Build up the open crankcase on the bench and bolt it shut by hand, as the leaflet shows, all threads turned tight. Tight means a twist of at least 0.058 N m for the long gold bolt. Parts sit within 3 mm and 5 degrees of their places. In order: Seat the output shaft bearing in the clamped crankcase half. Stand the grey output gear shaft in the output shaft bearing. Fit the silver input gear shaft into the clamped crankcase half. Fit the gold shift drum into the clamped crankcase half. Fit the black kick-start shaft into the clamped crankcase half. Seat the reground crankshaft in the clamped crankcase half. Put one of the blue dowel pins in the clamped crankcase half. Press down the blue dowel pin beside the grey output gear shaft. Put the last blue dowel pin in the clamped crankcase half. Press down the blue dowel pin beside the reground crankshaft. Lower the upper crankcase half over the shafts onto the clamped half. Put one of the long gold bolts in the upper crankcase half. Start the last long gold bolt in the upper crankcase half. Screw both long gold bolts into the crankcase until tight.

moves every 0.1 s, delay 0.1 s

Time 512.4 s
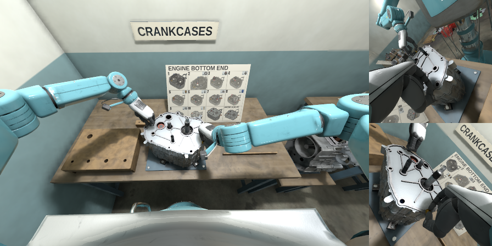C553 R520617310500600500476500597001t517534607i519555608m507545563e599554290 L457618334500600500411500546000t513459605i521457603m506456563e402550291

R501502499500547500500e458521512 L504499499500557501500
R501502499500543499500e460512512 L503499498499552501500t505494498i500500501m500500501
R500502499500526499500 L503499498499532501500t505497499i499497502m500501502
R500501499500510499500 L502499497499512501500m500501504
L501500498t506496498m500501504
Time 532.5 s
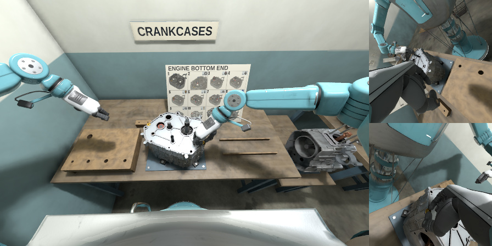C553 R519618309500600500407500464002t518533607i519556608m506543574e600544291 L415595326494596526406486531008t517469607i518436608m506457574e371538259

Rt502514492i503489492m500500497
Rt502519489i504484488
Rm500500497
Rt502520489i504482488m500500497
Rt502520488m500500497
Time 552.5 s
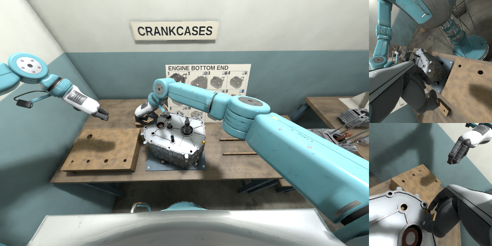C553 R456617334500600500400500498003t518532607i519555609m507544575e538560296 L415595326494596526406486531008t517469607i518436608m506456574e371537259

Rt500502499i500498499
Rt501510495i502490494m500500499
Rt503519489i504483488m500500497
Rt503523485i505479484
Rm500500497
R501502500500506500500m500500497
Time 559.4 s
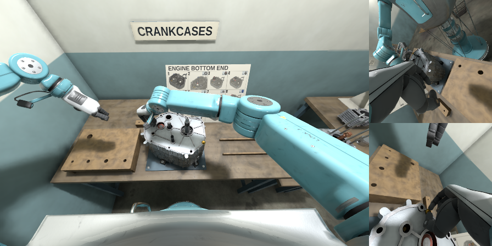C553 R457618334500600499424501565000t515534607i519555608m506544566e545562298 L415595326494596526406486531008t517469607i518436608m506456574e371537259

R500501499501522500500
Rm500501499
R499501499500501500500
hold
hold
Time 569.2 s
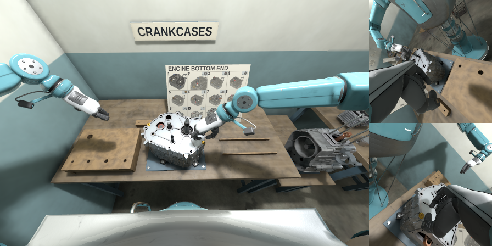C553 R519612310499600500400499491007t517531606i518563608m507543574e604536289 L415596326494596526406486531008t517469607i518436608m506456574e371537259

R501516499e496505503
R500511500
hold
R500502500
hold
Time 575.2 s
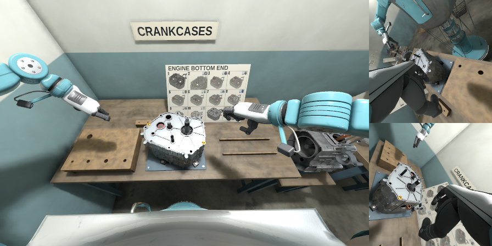C553 R545588311496597524426481565024t516519607i517574608m506543574e630537254 L415595326494596526406486531024t516480607i516426608m506456574e371537259

R502499500
hold
hold
hold
hold
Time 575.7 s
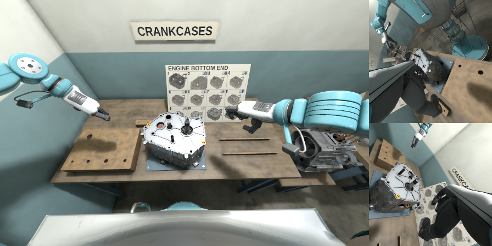C553 R546587312496597525427480565024t516519607i517574608m506543574e631537251 L415595326494596526406486531024t516480607i516426608m506456574e371537259

hold
hold
hold
hold
hold
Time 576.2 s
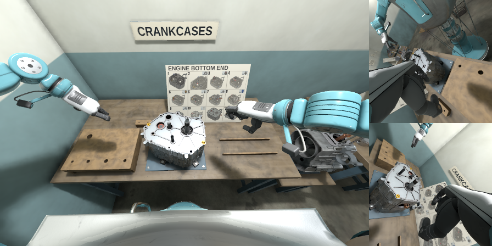C553 R546587312496597525427480565024t516519607i517574608m506543574e631537252 L415595326494596526406486531024t516480607i516426608m506456574e371537259

done
